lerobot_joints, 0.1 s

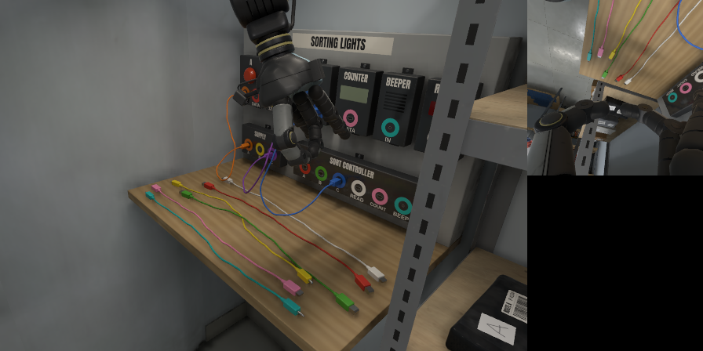R joints 1 37 -5 118 -54 23 22, 663 -152 238, 14 -38 -92, 92 40 -2, 16, tips 0 -21 158, 30 124 157, 0 18 160, -30 122 159. Torso joints 741. Camera 255 -535 447, 57 71 -40, 79 -62 3
{"j1.pos": 1.1, "j2.pos": 37.2, "j3.pos": -4.6, "j4.pos": 118.4, "j5.pos": -54.4, "j6.pos": 23.0, "j7.pos": 21.9, "grip.pos": 10, "thumb_x.pos": 0.0, "thumb_y.pos": -20.9, "thumb_z.pos": 157.8, "index_x.pos": 30.3, "index_y.pos": 124.4, "index_z.pos": 156.9, "middle_x.pos": 0.0, "middle_y.pos": 18.2, "middle_z.pos": 160.2, "ring_x.pos": -30.3, "ring_y.pos": 122.2, "ring_z.pos": 159.2, "t1.pos": 741.4}

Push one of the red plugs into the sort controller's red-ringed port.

{"j1.pos": 1.9, "j2.pos": 41.8, "j3.pos": -8.1, "j4.pos": 116.6, "j5.pos": -52.5, "j6.pos": 19.6, "j7.pos": 28.6, "grip.pos": 10, "thumb_x.pos": 0.0, "thumb_y.pos": -21.2, "thumb_z.pos": 158.2, "index_x.pos": 30.3, "index_y.pos": 124.4, "index_z.pos": 156.9, "middle_x.pos": 0.0, "middle_y.pos": 18.3, "middle_z.pos": 160.2, "ring_x.pos": -30.3, "ring_y.pos": 126.0, "ring_z.pos": 155.4, "t1.pos": 741.4}
